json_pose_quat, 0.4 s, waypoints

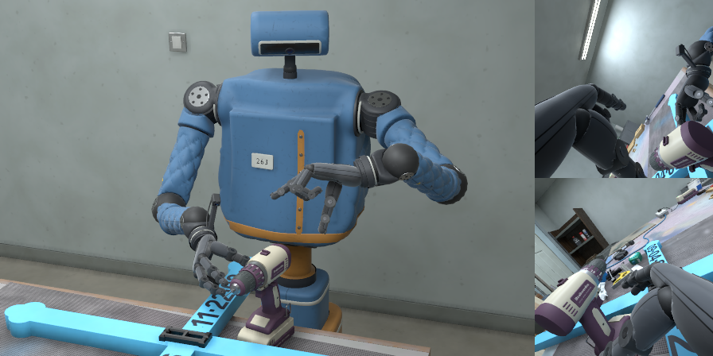R 610 55 124, 23 92 -31, 97 -24 0, 96, tips 17 -10 122, 29 102 124, 6 104 125, -13 41 65. L 620 199 295, 51 -47 -72, 1 84 -54, 70, tips 17 13 122, 29 -103 124, 6 -43 75, -13 -40 66. Camera 1920 587 858, -89 -31 -34, -32 95 -2
{"right": {"position": [0.610, 0.055, 0.124], "rotation": [0.361, -0.638, -0.498, -0.463], "gripper": 0.096, "thumb": [0.017, -0.010, 0.122], "index": [0.029, 0.102, 0.124], "middle": [0.006, 0.104, 0.125], "ring": [-0.013, 0.041, 0.065]}, "left": {"position": [0.620, 0.199, 0.295], "rotation": [0.253, -0.070, 0.925, -0.275], "gripper": 0.070, "thumb": [0.017, 0.013, 0.122], "index": [0.029, -0.103, 0.124], "middle": [0.006, -0.043, 0.075], "ring": [-0.013, -0.040, 0.066]}}

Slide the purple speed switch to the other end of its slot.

{"right": {"position": [0.603, 0.027, 0.147], "rotation": [0.362, -0.636, -0.499, -0.463], "gripper": 0.095, "thumb": [0.017, -0.013, 0.122], "index": [0.029, 0.106, 0.124], "middle": [0.006, 0.107, 0.124]}, "left": {"position": [0.614, 0.203, 0.311], "rotation": [0.252, -0.070, 0.925, -0.275], "index": [0.029, -0.105, 0.124], "middle": [0.006, -0.044, 0.074]}}
